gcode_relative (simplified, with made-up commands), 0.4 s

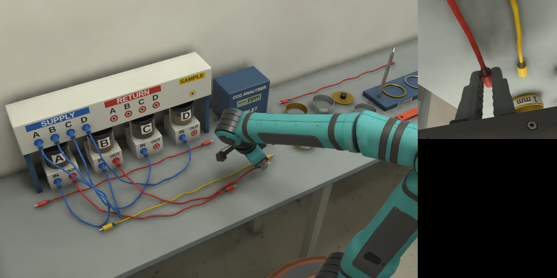R 412 105 45, 4 -50 -87, 100 9 0, 12. Camera -466 633 1056, 69 -27 -67, -36 -93 1

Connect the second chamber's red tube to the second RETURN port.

G91 G1 X14.9 Y44.2 Z60.2 A0.0 B0.1 C15.5 S0.1
